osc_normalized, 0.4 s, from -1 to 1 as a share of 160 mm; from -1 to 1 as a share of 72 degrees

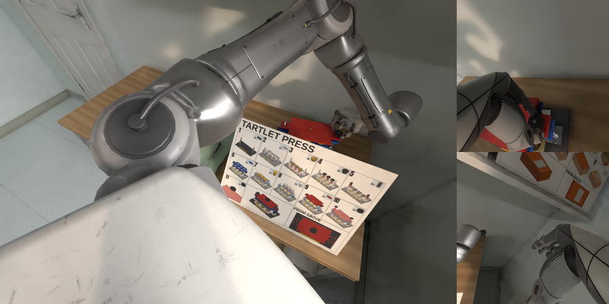R 573 -43 542, 0 0 -100, 100 0 0, 104, tips 9 -10 133, 25 112 135, 7 113 135, -11 113 131. L 723 256 119, 0 1 -100, -22 -98 -1, 11, tips 15 -31 134, 16 -70 135, 7 -47 76, -11 -43 68. Base. Head 58 53. Camera 97 63 653, 32 51 -80, 84 -54 0

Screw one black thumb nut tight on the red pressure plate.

[0.000, 0.002, 0.000, 0.000, 0.000, 0.000, -1.00, 0.000, 0.000, 0.000, 0.000, 0.000, 0.000, 0.000, 0.000, 0.000, 0.000, 0.000, 0.000, -0.002, -0.003, -0.002, -0.004, 0.003, -0.620, 1.00, -0.005, 0.022, 0.011, -0.004, -0.028, 0.011, 0.001, -0.001, -0.032, 0.000, -0.006, -0.025, 0.000, 0.000, 0.000, 0.000, 0.000]
